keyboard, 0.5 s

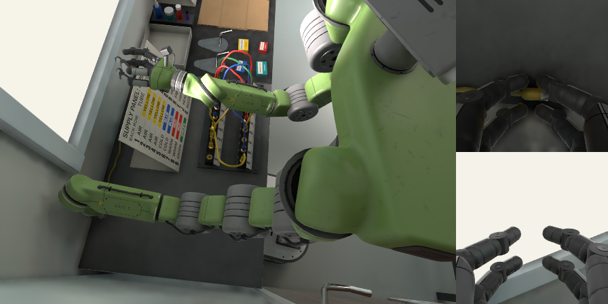R -271 621 529, -95 -9 30, 26 29 92, 22, tips 18 -19 147, 18 19 146, -18 19 146, -18 -19 147. L -405 956 202, -16 98 9, -9 8 -99, 8, tips 18 12 147, 18 -12 146, -18 -12 147, -18 11 146. Base. Camera 1776, 3 92 39, 100 -3 0

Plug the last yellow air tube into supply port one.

L> d24 f2 s2 l3
